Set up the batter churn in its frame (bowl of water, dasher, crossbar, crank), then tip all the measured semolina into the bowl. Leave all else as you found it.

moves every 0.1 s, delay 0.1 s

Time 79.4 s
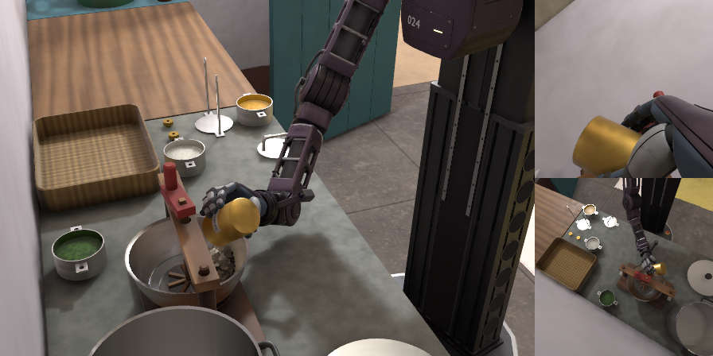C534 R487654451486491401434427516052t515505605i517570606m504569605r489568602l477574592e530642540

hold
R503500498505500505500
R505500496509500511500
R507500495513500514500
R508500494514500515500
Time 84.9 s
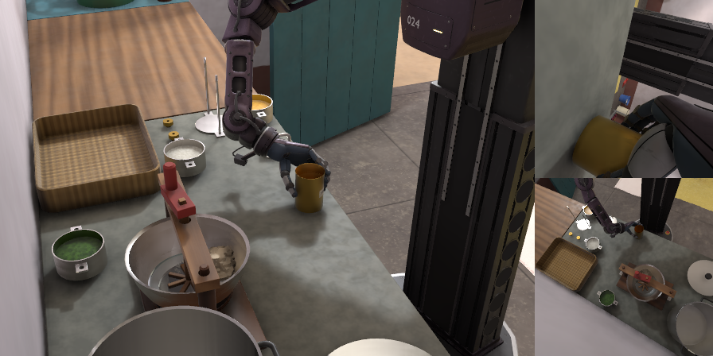C534 R522686518535549420590507543052t515505605i517570606m504569605r489568602l478574592e494613586

hold
hold
Rt498522498i500489499
R501498499t499510500i500495500m500497500r500499500
Rt500499500i500501500m500501500r500501500
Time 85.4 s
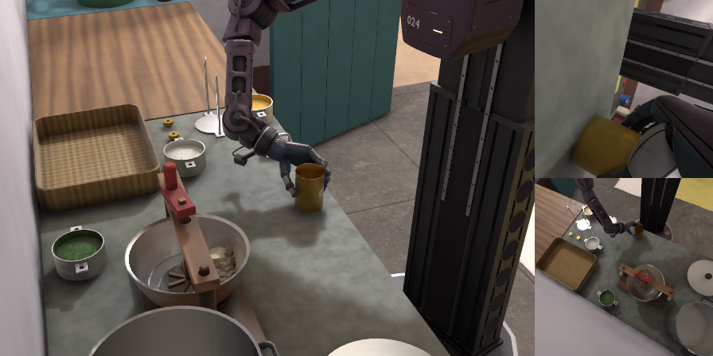C534 R522686518535549420590507543052t515505605i517570606m504569605r489568602l478574592e494613586

R500496501t500498500i500503500m500503500r500503500l500503499
R497491508t500496500i500505500m500505500r500505500l500505498
R494485515t499489500i500513500m500514500r500516500l500508497
R491480522t498489500i500513500m500514500r500515500l500507497
R489476525t498493499i500508499m500510500l499507497
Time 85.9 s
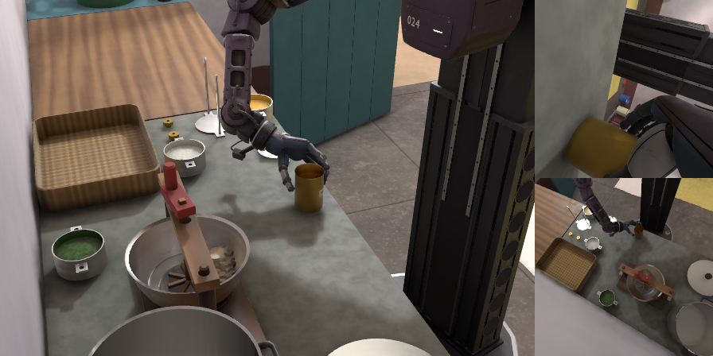C534 R520682521535549420590507543065t515499605i518578606m503576606r489575603l478577591e494610589

R490470523t499499500l499505498
R493465517
R497465509
R500470503
R501482500
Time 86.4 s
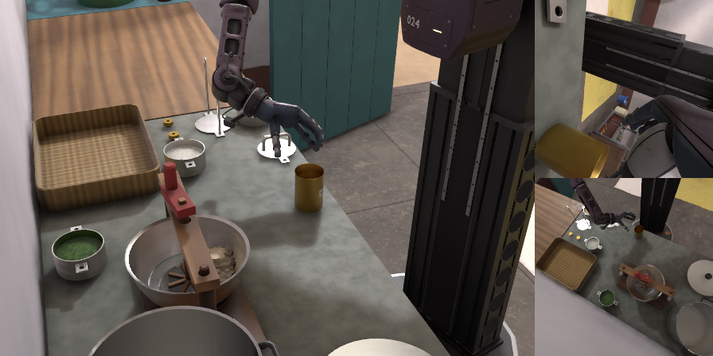C534 R516668531535549420590507543078t513493604i518582606m503586606r489586602l477584588e494600602

hold
hold
hold
hold
hold
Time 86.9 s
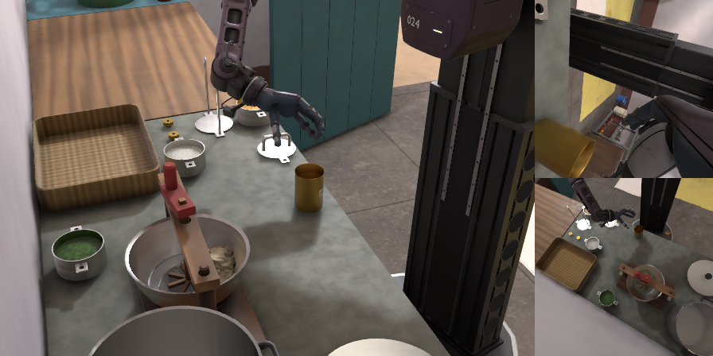C534 R516663531535549420590507543078t513493604i518582606m503586606r489586602l477584588e494597604

hold
hold
hold
hold
hold
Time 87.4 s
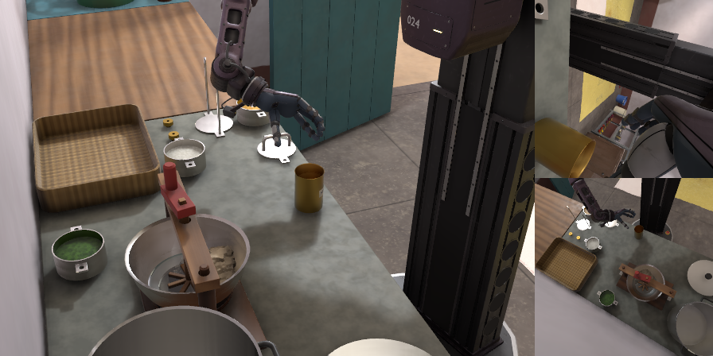C534 R516663531535549420590507543078t513493604i518582606m503586606r489586602l477584588e494597604

hold
hold
hold
hold
hold
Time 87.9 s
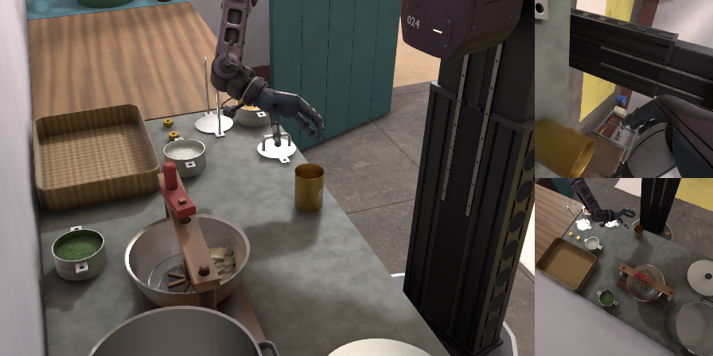C534 R516663531535549420590507543078t513493604i518582606m503586606r489586602l477584588e494597604

hold
hold
hold
hold
hold
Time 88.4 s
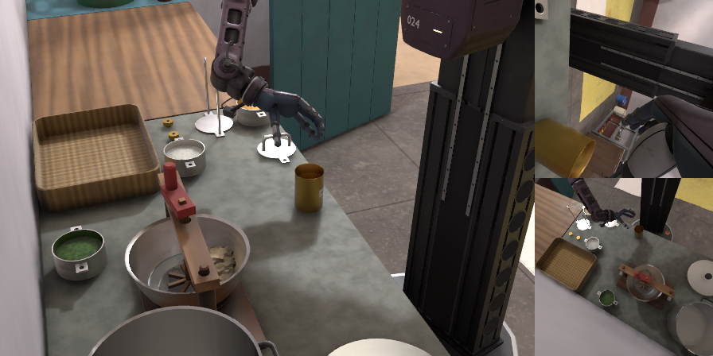C534 R516663531535549420590507543078t513493604i518582606m503586606r489586602l477584588e494597604

hold
hold
hold
hold
hold
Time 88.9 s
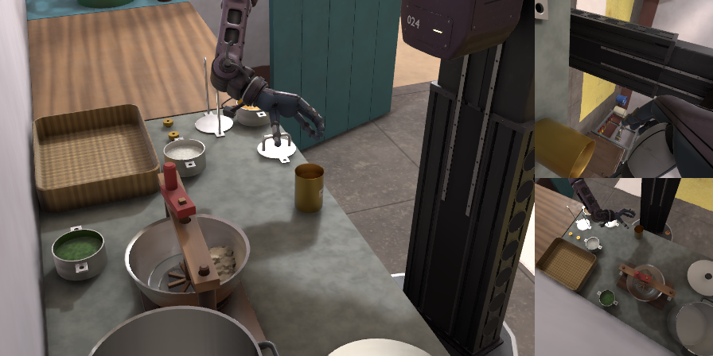C534 R516663531535549420590507543078t513493604i518582606m503586606r489586602l477584588e494597604

hold
hold
hold
hold
hold
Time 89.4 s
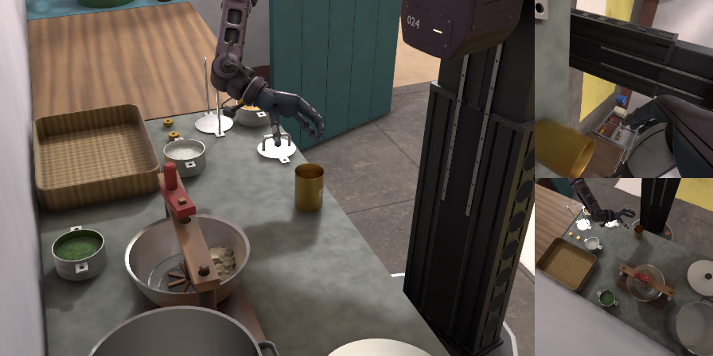C534 R516663531535549420590507543078t513493604i518582606m503586606r489586602l477584588e494597604

hold
hold
hold
hold
hold
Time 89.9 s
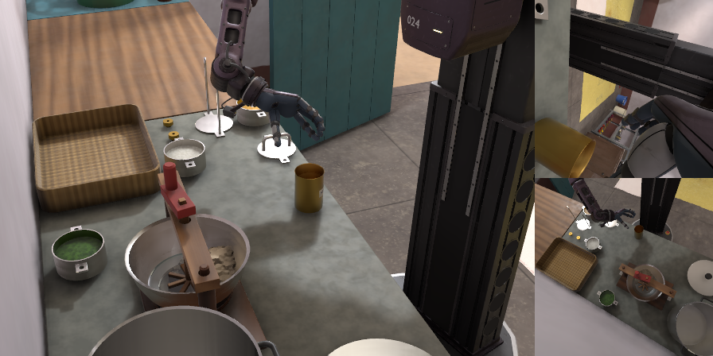C534 R516663531535549420590507543078t513493604i518582606m503586606r489586602l477584588e494597604

hold
hold
hold
hold
hold
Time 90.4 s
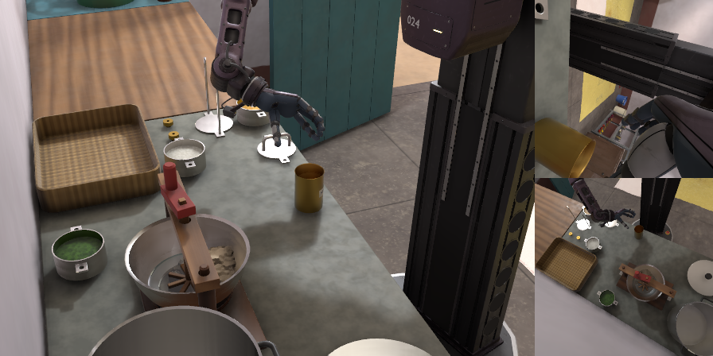C534 R516663531535549420590507543078t513493604i518582606m503586606r489586602l477584588e494597604

hold
hold
hold
hold
hold
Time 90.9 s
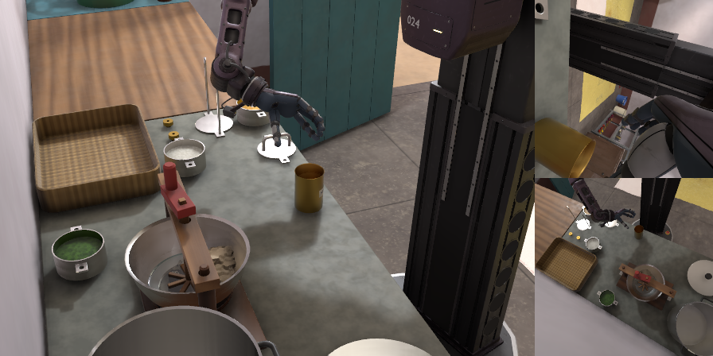C534 R516663531535549420590507543078t513493604i518582606m503586606r489586602l477584588e494597604

hold
hold
hold
hold
hold
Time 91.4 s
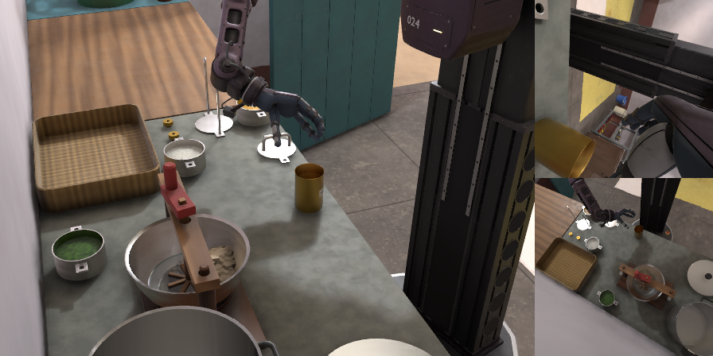C534 R516663531535549420590507543078t513493604i518582606m503586606r489586602l477584588e494597604

hold
hold
hold
hold
hold
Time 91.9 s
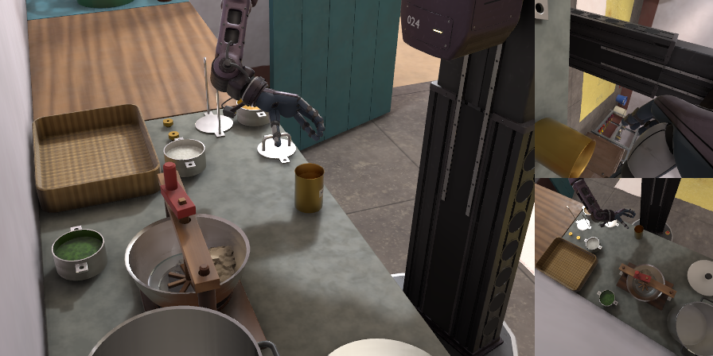C534 R516663531535549420590507543078t513493604i518582606m503586606r489586602l477584588e494597604

hold
hold
hold
hold
hold
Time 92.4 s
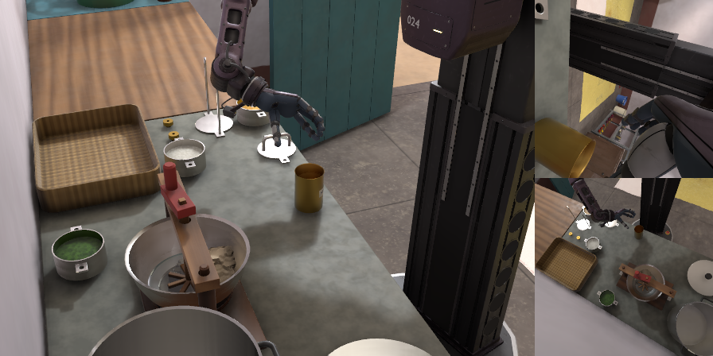C534 R516663531535549420590507543078t513493604i518582606m503586606r489586602l477584588e494597604

hold
hold
hold
hold
hold
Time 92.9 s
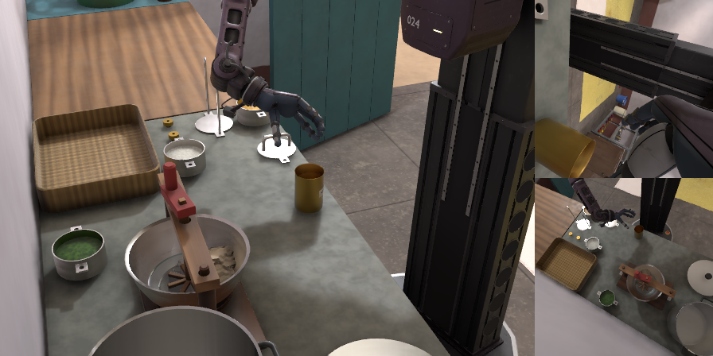C534 R516663531535549420590507543078t513493604i518582606m503586606r489586602l477584588e494597604

hold
hold
hold
hold
hold
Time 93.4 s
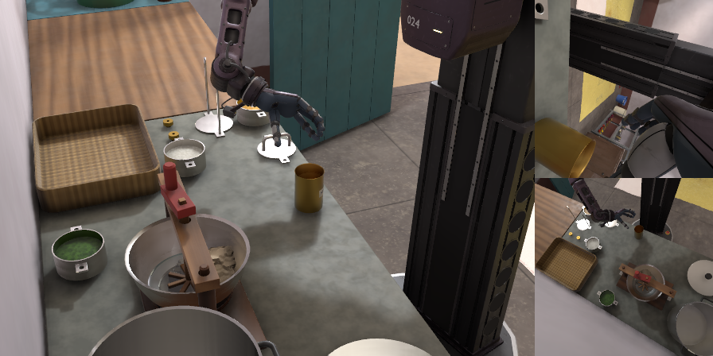C534 R516663531535549420590507543078t513493604i518582606m503586606r489586602l477584588e494597604

done
